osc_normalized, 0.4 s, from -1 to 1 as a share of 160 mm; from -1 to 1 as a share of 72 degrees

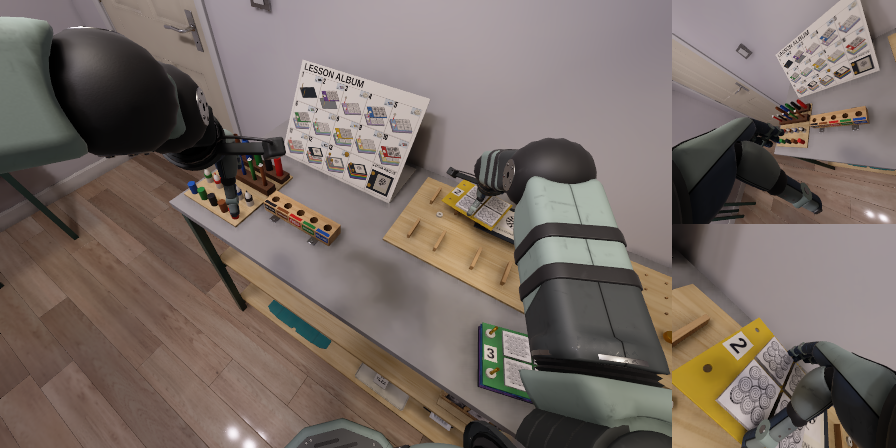R 600 -524 857, 0 0 -100, 54 -84 0, 81, tips 13 -20 98, 18 96 100, 3 98 101, -13 109 92. L 475 62 1153, 0 0 -100, -100 0 0, 81, tips 13 10 103, 18 -89 104, 3 -89 105, -11 -90 102. Base. Camera 128 -18 1458, 62 -13 -77, -21 -98 0

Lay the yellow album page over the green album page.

[0.000, 0.000, 0.000, 0.000, 0.000, 0.000, -1.00, 0.000, 0.000, 0.000, 0.000, 0.000, 0.000, 0.000, 0.000, 0.000, 0.000, 0.000, 0.000, 0.002, 0.000, -0.001, 0.000, 0.000, 0.000, -1.00, 0.000, 0.000, 0.000, 0.000, 0.000, 0.000, 0.000, 0.000, 0.000, 0.000, 0.000, 0.000, 0.303, 0.433, -0.181]
